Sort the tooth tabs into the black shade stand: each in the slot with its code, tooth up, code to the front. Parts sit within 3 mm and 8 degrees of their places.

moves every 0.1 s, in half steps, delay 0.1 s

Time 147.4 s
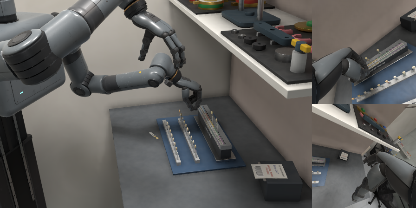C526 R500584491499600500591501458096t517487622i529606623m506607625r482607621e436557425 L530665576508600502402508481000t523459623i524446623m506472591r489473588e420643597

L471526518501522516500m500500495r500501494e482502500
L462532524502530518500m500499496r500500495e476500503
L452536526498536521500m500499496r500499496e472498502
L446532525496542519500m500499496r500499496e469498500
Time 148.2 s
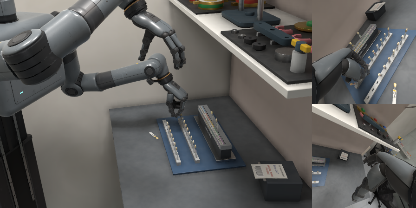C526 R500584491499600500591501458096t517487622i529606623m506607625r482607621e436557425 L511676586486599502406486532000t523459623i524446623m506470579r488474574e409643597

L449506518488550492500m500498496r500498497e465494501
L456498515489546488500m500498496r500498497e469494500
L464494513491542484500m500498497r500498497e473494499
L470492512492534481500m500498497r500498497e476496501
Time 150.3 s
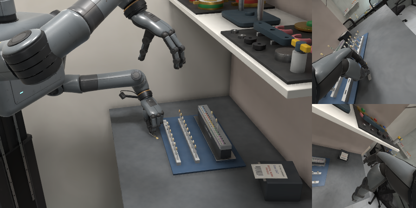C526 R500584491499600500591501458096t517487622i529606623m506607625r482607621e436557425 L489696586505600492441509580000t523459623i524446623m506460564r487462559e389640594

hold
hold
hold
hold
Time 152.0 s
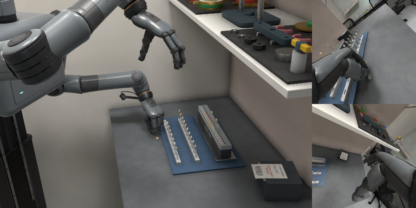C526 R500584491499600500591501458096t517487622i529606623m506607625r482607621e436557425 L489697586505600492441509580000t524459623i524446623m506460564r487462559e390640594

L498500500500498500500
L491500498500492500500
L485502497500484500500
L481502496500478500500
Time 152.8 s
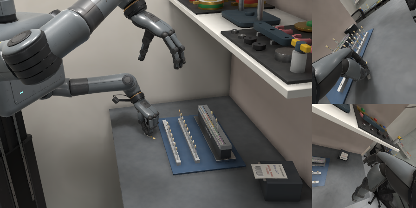C526 R500584491499600500591501458096t517487622i529606623m506607625r482607621e436557425 L484697585506600493423509563000t523458622i524446623m506460564r487462559e381640586

L481504498502468500500
L481504498500468500500
L479504496500468500500t501498499e467484460
L479504496500470500500t501499499e464476481
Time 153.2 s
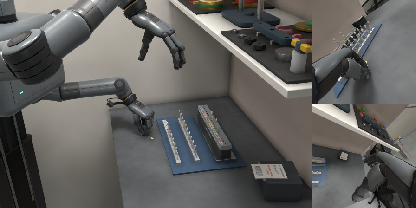C526 R500584491499600500591501458096t517487622i529606623m506607625r482607621e436557425 L479697585508600496410509543000t524457623i524444624m506460564r487462559e374638574

L485504499500480500500e472478502
L492504500500490500500e483484516
L491504498500488500500e482486510
L485504497500484500500e478482500
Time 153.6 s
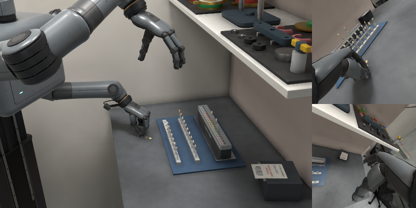C526 R500584491499600500591501458096t517487622i529606623m506607625r482607621e436557425 L477697584509600497405509530000t524458622i524445624m506460564r487462559e368634573

L500500500500500500500t500499500e500500500
hold
hold
hold
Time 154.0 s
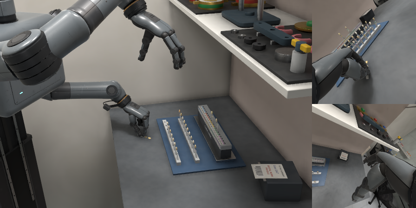C526 R500584491499600500591501458096t517487622i529606623m506607625r482607621e436557425 L476697584509600497405509528000t523459623i524445624m506460564r487462559e366633573

hold
L500500500500502500500
L500490500500510500500e496490540
L502478500500520500500e495478578
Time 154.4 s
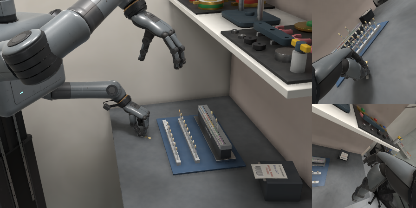C526 R500584491499600500591501458096t517487622i529606623m506607625r482607621e436557425 L476697584509600497405509530000t523459623i524445624m506460564r487462559e367633573

L514462497500528500500e507470609
L525450495500532500500e525472613
L537448491500532500500e542490586
L543452489500534500500e553506563
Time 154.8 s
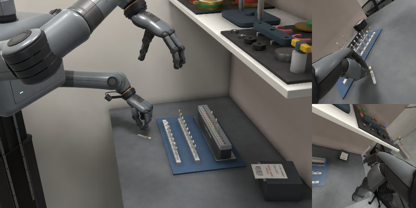C526 R500584491499600500591501458096t517487622i529606623m506607625r482607621e436557425 L480688584508600496413509549000t523459623i524446624m506460564r487462559e369628594

L535464491498530500500e551504549
L524476495498524500500
L510488500500514500500
hold
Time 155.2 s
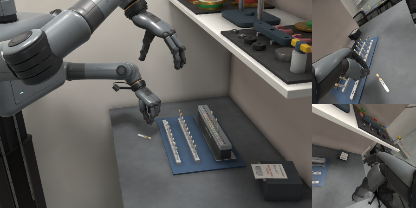C526 R500584491499600500591501458096t517487622i529606623m506607625r482607621e436557425 L487681582507600494425509566000t523459623i524446624m506460564r487462559e379628605

hold
L500500498
hold
L500506492500506502500
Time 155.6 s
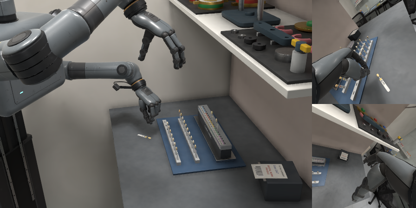C526 R500584491499600500591501458096t517487622i529606623m506607625r482607621e436557425 L487681582507600494426509566000t523459623i524446624m506460564r487462559e380628606

L499516476501522506500e525506513
L498528458502542512500e552512524
L493536446505562515500e578510535
L489538447505580517500e602504543
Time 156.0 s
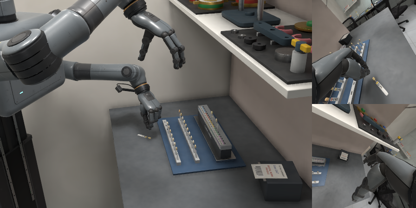C526 R500584491499600500591501458096t517487622i529606623m506607625r482607621e436557425 L486685575499600495442504582000t523459623i524446624m506460564r487462559e386629609

L486530460506592519500e621496545
L489516484506596519500e629486542
L494498509504592520500e625474532
L502484528502584518500e615464526
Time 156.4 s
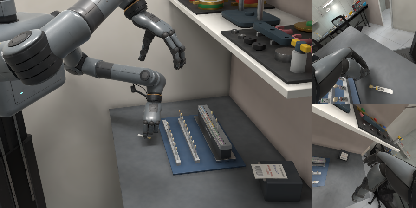C526 R500584491499600500591501458096t517487622i529606623m506607625r482607621e436557425 L483691569485599505507496600000t523459623i524446624m506460564r487462559e410628618

L509474537501568516500e595460518
L511472536500550512500e574466512
L509478527500532508500e546474507
L505490513499514506500
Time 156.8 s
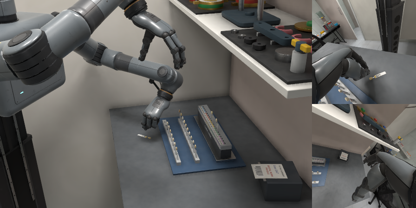C526 R500585491499600500591501458096t517487622i529606623m506607625r482607621e436557425 L485686577479597514551499586000t523459623i524446624m506460564r487462559e431620622

L501496504
L498500500500500500500
hold
hold
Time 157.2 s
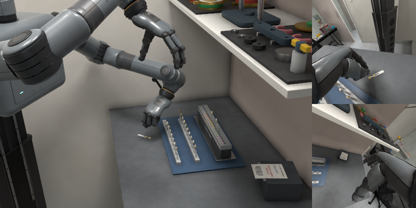C526 R500584491499600500591501458096t517487622i529606623m506607625r482607621e436557425 L485685578478597514555500584000t523459623i524446624m506460564r487462559e434619622

Lt501500500i500501500
Lt498513503i501486504m500500502r500500501
Lt496530503i503468504m500499505r500499503
Lt495545500i504459501m500497508r500499504
Lt496538497i504465496m500498507r500498506
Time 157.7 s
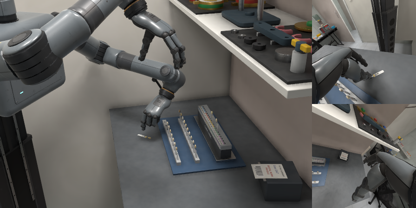C526 R500584491499600500591501458096t517487622i529606623m506607625r482607621e436557425 L485685578478597514555500584022t521479626i526422628m506459568r487462561e434619622

Lt497526495m500498505
Lm500499503
hold
hold
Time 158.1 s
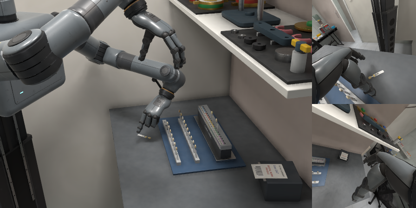C526 R500584491499600500591501458096t517487622i529606623m506607625r482607621e436557425 L485685578478597514555500584068t517512622i529399625m506457575r487460566e434619622

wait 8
Lt500497501i500499500
L498504500t500487502i500504500
L498510498t500483500i499510500
L498514498t500485496i499512499
L500514500t500488490i499511494
